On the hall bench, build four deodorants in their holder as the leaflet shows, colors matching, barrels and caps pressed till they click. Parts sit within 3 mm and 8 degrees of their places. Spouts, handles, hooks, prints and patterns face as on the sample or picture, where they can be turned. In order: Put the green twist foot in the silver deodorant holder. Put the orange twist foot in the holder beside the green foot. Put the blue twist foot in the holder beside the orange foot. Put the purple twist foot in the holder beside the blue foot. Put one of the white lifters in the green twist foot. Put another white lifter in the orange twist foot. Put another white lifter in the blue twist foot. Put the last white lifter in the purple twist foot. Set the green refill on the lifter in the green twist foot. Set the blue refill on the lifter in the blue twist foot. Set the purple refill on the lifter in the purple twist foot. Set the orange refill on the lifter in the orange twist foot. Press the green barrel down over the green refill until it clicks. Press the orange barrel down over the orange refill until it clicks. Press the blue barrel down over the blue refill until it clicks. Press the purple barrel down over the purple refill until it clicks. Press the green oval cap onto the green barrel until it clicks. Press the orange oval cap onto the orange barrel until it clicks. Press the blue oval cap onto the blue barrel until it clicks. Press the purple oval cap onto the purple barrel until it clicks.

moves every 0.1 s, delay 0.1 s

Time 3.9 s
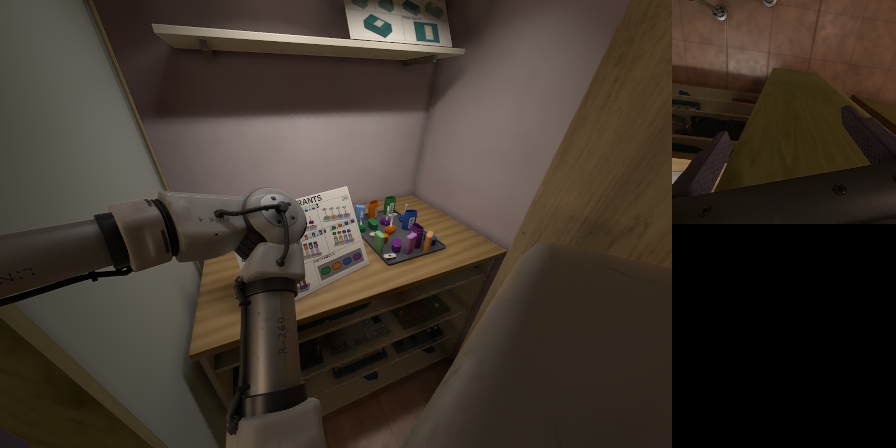C531 R414582254500600501427501432110e475541317 E458531

hold
R500498500
R500491500e500491500
R500483500e500482500
R500476500e500476500
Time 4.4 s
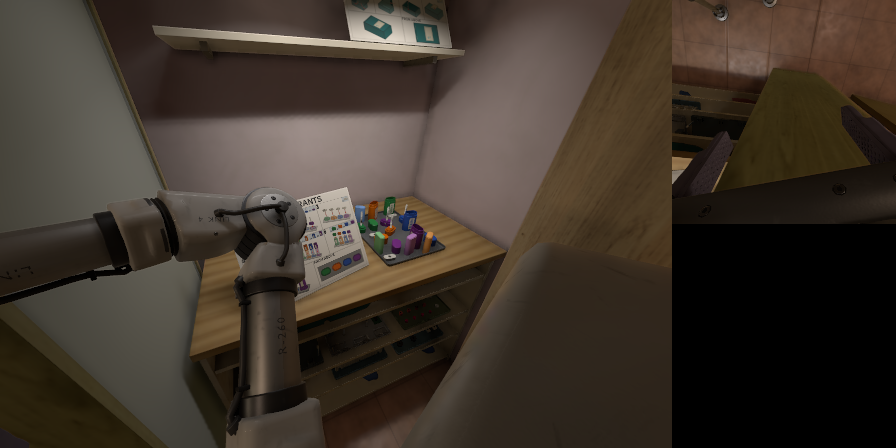C531 R414581254500600501427501432110e475542317 E458531

R500473500e500476499
R500474500e500477499
R500478500e500479500
R500479500e500479500
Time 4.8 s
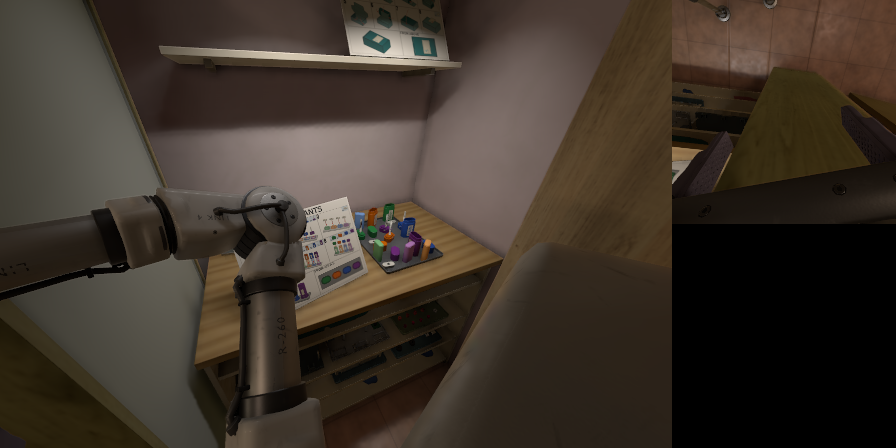C531 R414580254500600501427501432110e475542317 E458531

R500480500e500479500
R500481500e500480500
R500486500e500482501
R500493500e500489501
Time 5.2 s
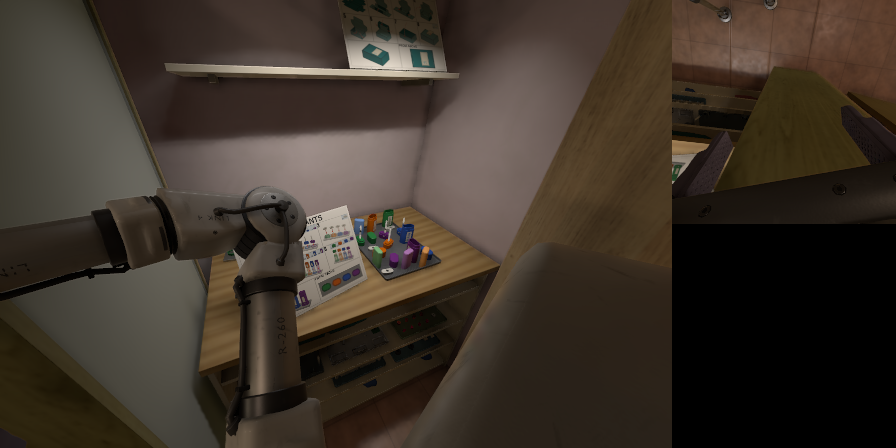C531 R414580254500600501427501432110e475542317 E458531

hold
hold
hold
hold
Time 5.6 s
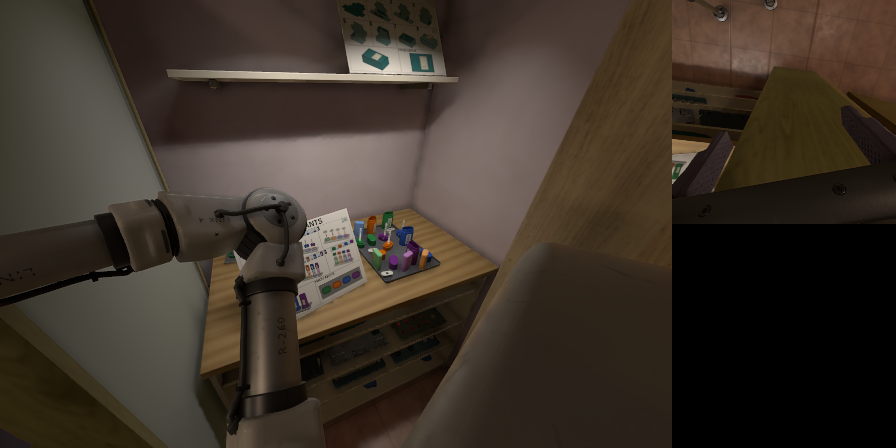C531 R414582254500600501427501432110e475541317 E458531

hold
B499496499
B496489496
B494481493
B491473490
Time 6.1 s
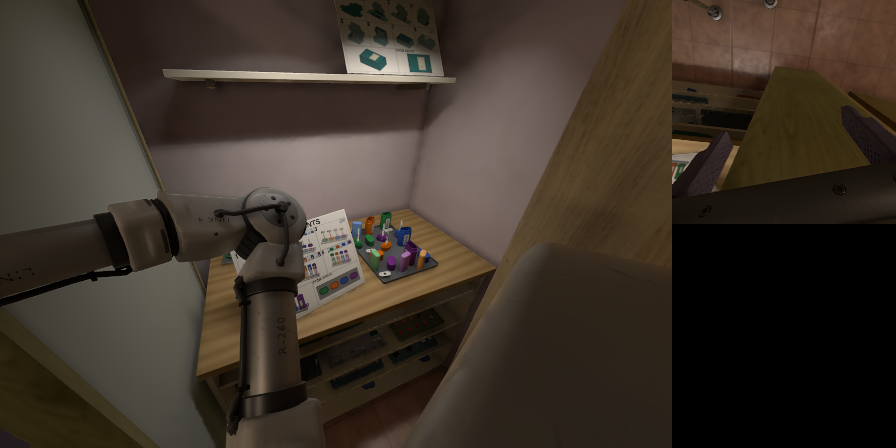C531 R414582254501600501427501432110e474541317 E458531

B489467488
B488463487
B487461486
B487460485
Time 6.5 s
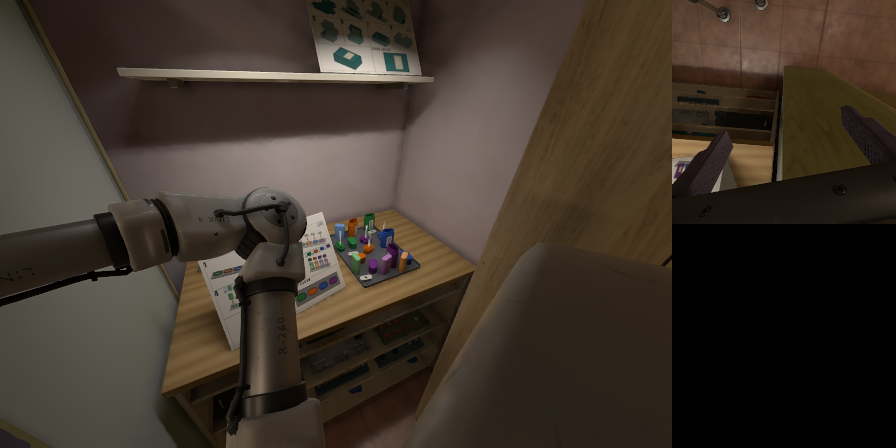C531 R414582254500600501427501432110e472541316 E458531

B487461485
B488463487
B489467489
B491473490
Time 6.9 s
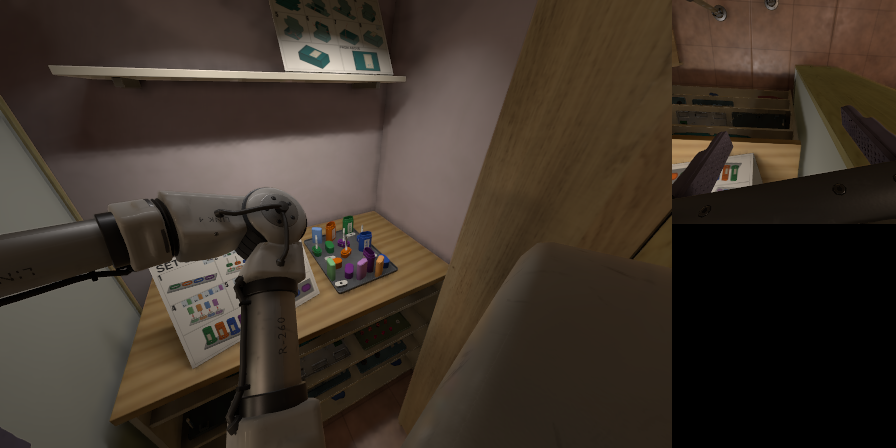C531 R414582254500600501427501432110e472541316 E458531

B493481492
B496489495
B500496498
B508498496
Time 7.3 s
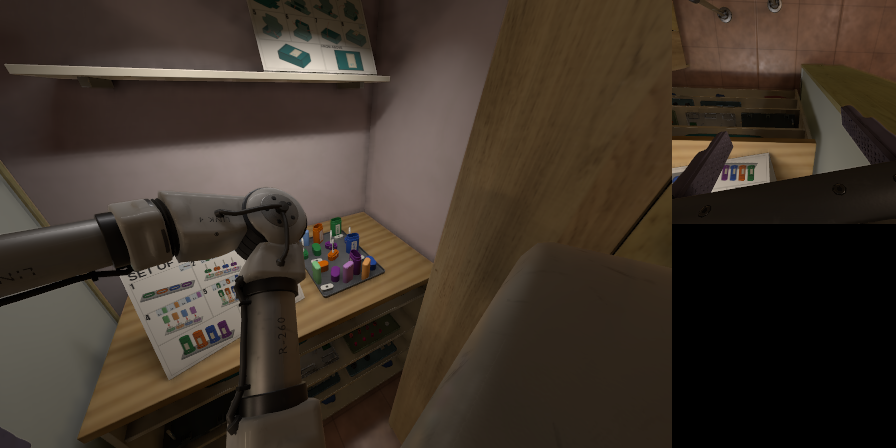C531 R414582254500600501427501432110e474541317 E458531

B519498491
B531495485
B542493480
B552491475
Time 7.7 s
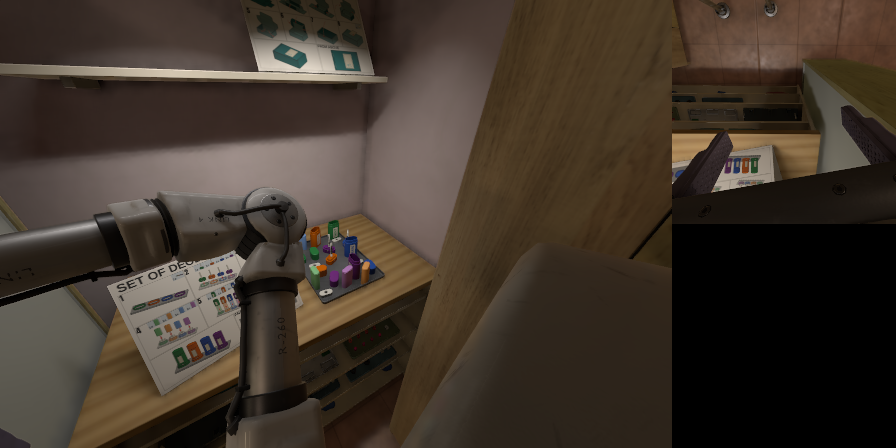C531 R414582255500600501427501432110e475541316 E458531

B559490471
B564489468
B566488467
B567488466
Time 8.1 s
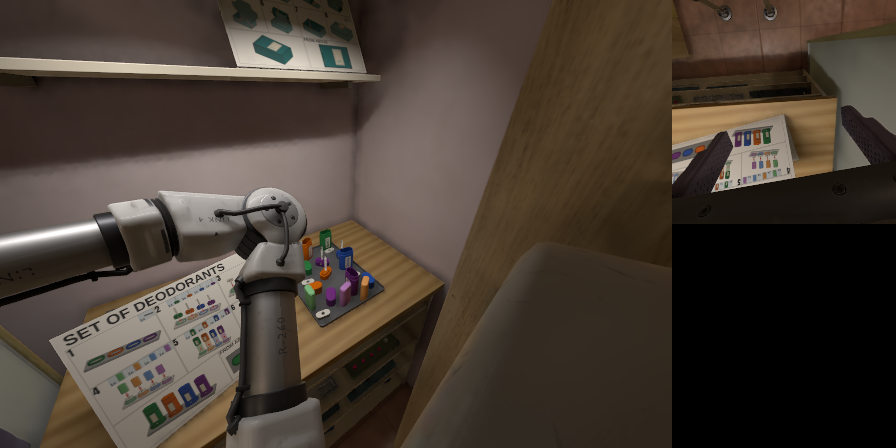C531 R414582254500600501427501432110e475541314 E458531

B565488467
B562489469
B556490473
B548492476
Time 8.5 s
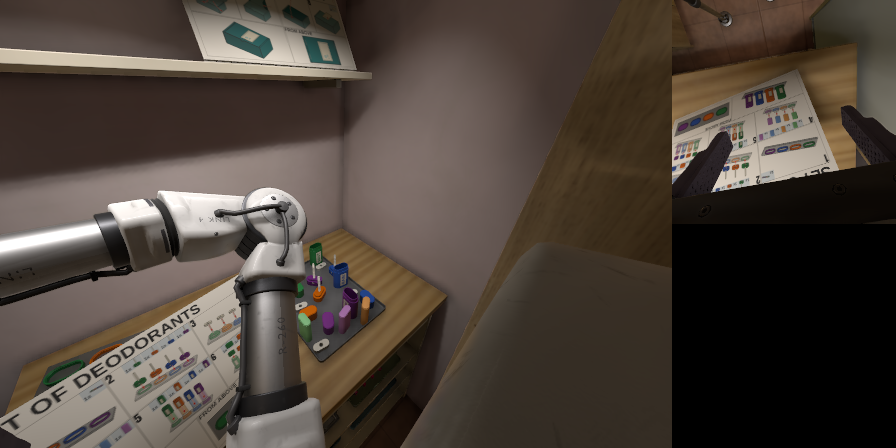C531 R414582254500600500427501432110e475541314 E458531

B538494481
B527496486
B515498492
hold
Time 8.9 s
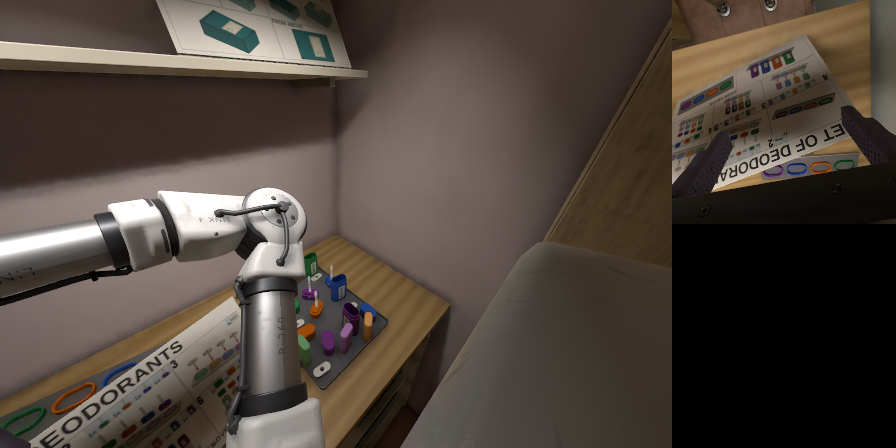C531 R414582254501600500427501432110e475541316 E458531

hold
hold
hold
hold
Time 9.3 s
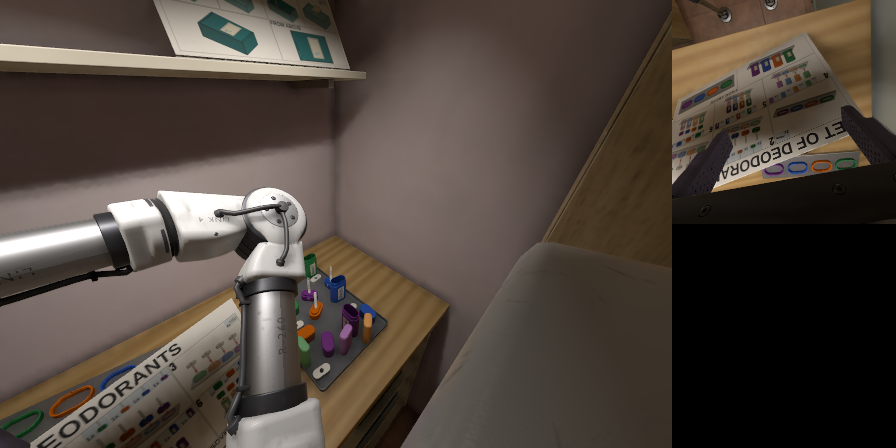C531 R414582255500600501427501432110e475541318 E458531

hold
hold
R505500514500507500460
R510501531500515500460
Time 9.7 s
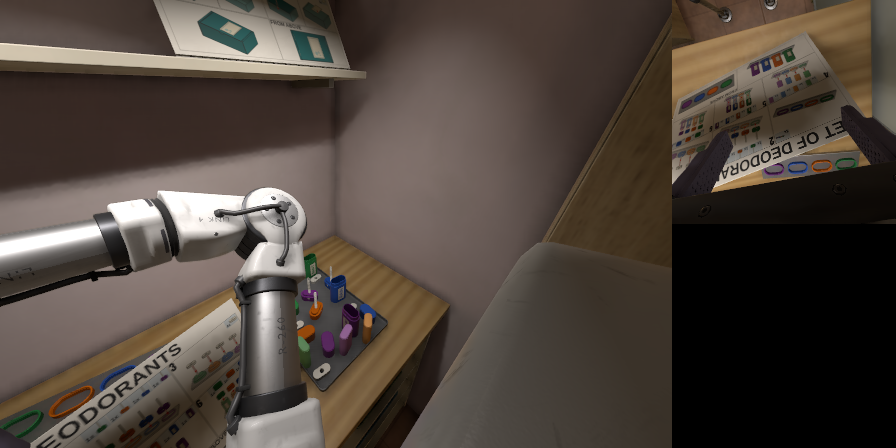C531 R414582255500600501426501433110e475541318 E458531

R516501548500527500460
R519500558500536500500
R520500563500544500460e562500495
R520501563500549500460
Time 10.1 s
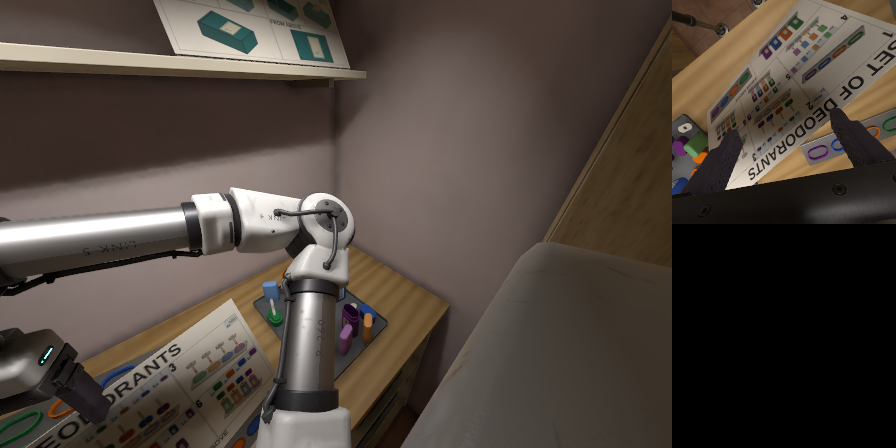C531 R421582275500600500405500469081e493544320 E458531

R519501560501551500460
R518501556501551500460
R517501554500551500460e529503492
R517500553500551500462e524503493
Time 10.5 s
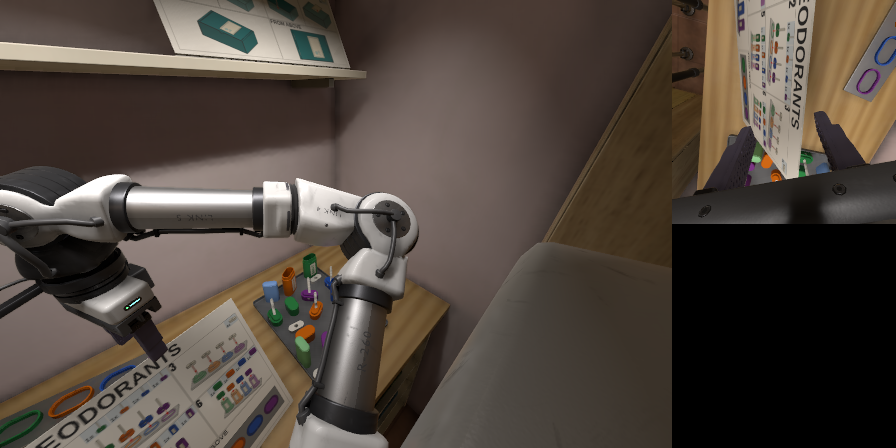C531 R429582300500600500409500541053e514542314 E458531

R517501553500551500500e520500492
R517501552501551500500e515503495
R517501552501551500500e511502496
R517501554500551500500
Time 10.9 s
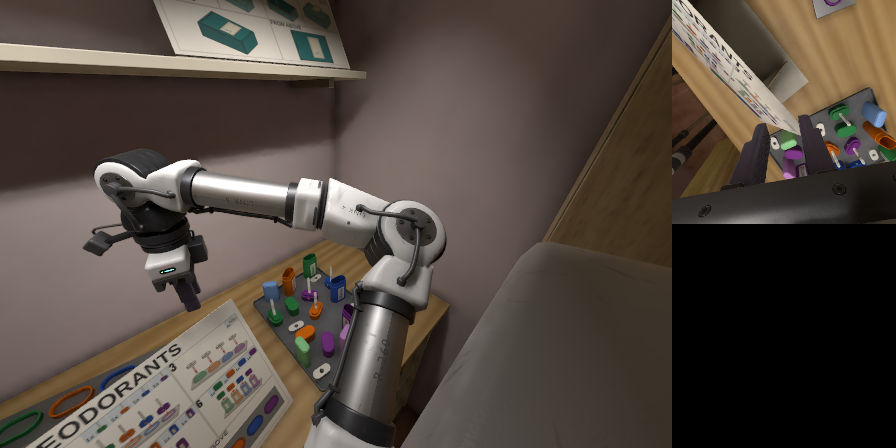C531 R436583321500600500461500592024e522543312 E458531

R518502556500551500500e505503499
R519505557501550500500e501507503
R518517555500547500500
R516529550500544500500
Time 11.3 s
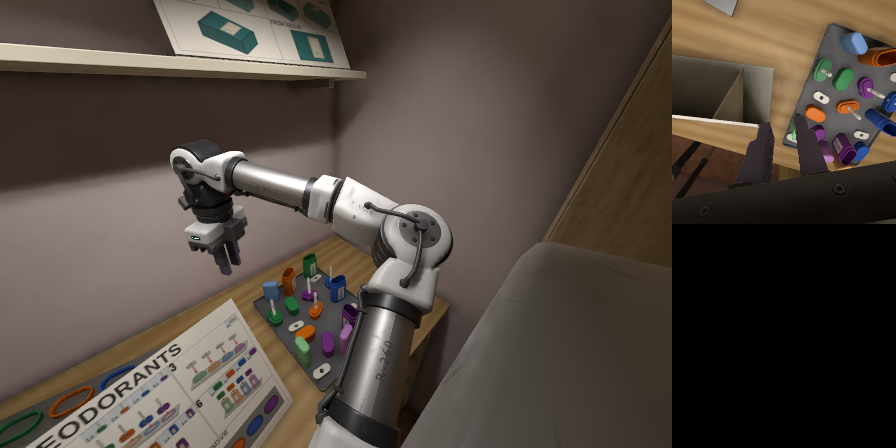C531 R443584345500600500532500595022e525545311 E458531

R513543539501538500500
R509552529501531500500
R506548519501518500500
R504536513
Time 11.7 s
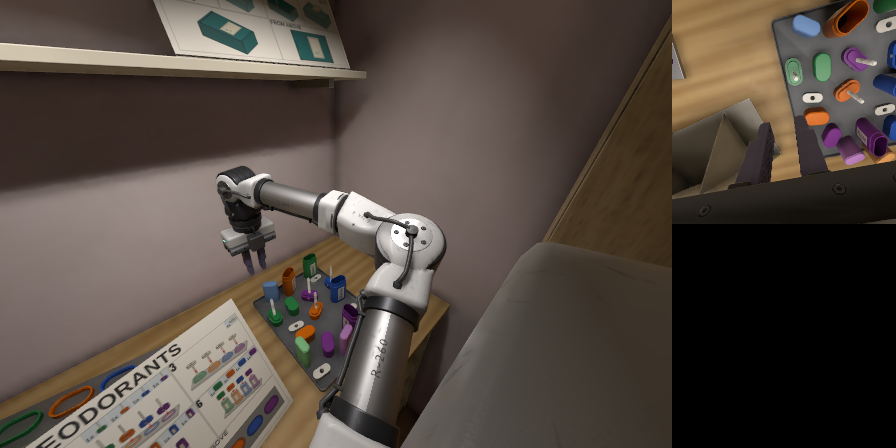C531 R449603360500600500575500566022e525549313 E458531

R502518506
R500506502
R500500500
hold
hold
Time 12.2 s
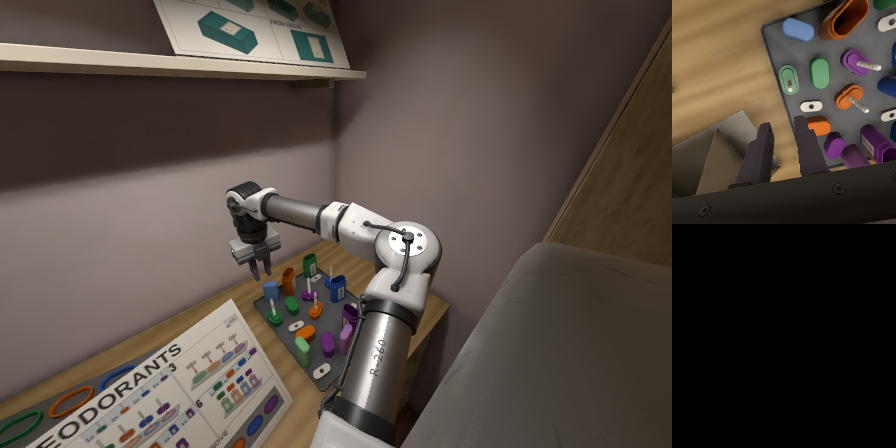C531 R449609362500600500576500565022e526554315 E458531

R502500498 B502500500
R504500495 B505500500
R505500493 B509499500
R506500492 B511499500
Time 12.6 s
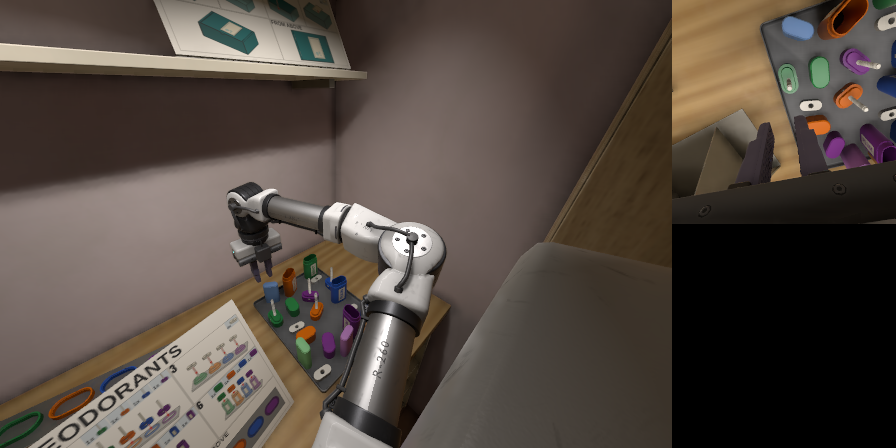C531 R451609361500600500576500565022e527554314 E458531

R506500493 B511499500
R505500495 B508500500
hold
hold
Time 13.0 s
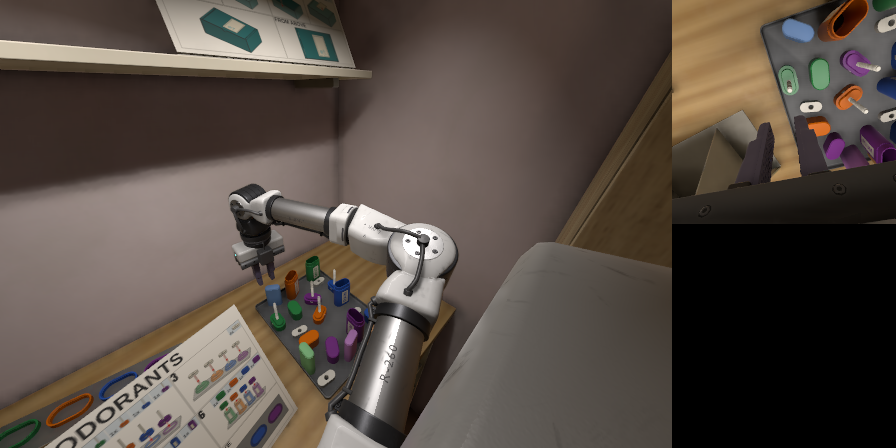C531 R453609358500600500576500565022e530553312 E458531

hold
hold
hold
R502509507
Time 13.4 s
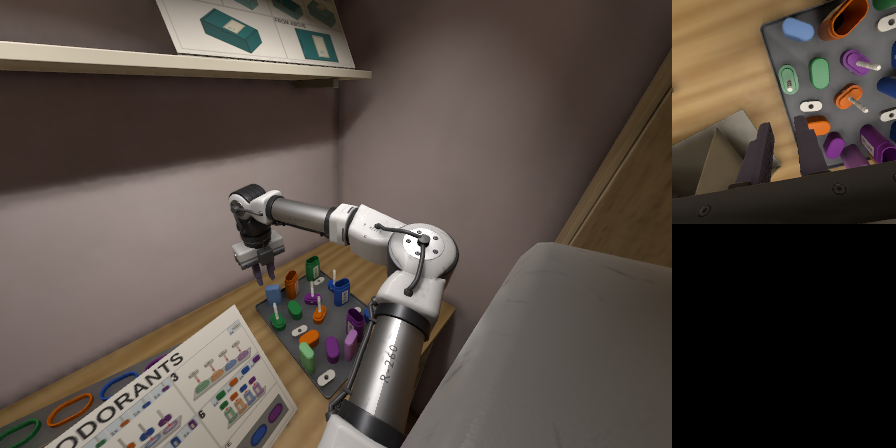C531 R453609358500600500576500565022e530553312 E458531

R503520512500499500500
R502539510
R501554504500498500500
R500561500
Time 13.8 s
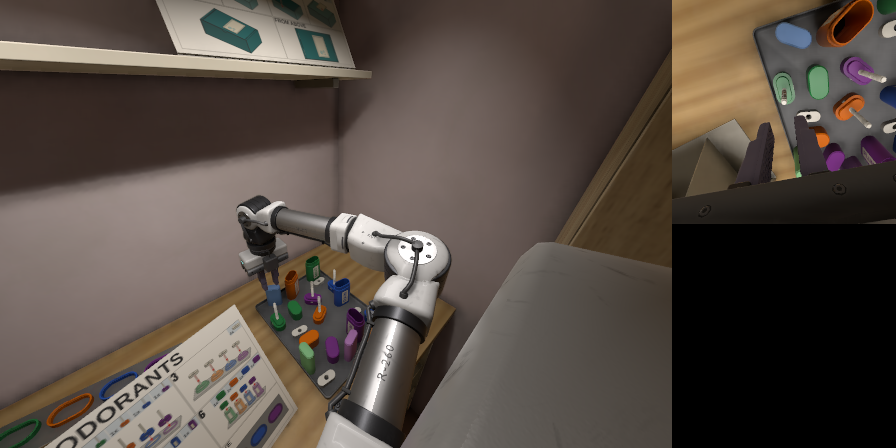C531 R454621362500600500575500566022e530557314 E458531

R500557499
R500544500
R501529500
R501514500
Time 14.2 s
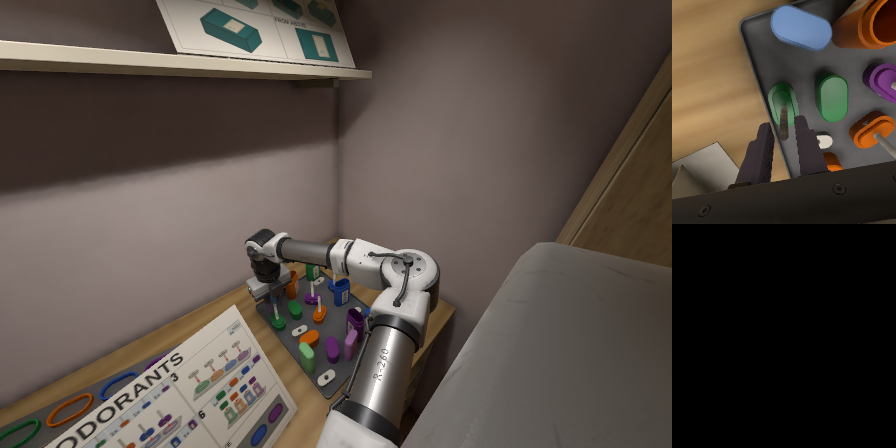C531 R454642362500600500574500567022e530568316 E458531

R500504500500500500500
hold
hold
R500500500500500500485
hold
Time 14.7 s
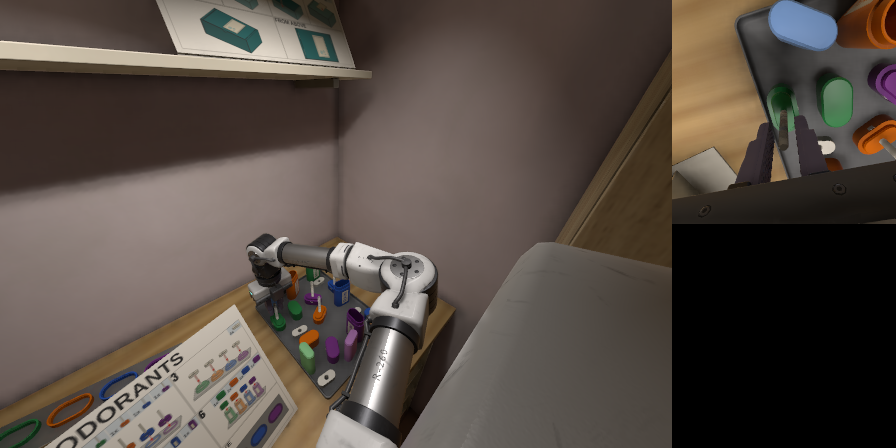C531 R454644362500600500574500567022e530570317 E458531

hold
hold
hold
hold
R500492500
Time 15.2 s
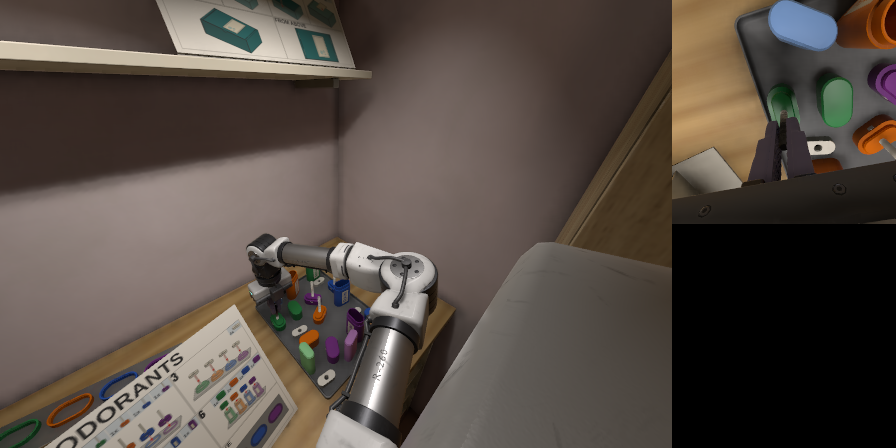C531 R454644362500600500574500567007e530570317 E458531

R500479500
R497463499500503500500
R491449498500507500500
R480450496500510500500
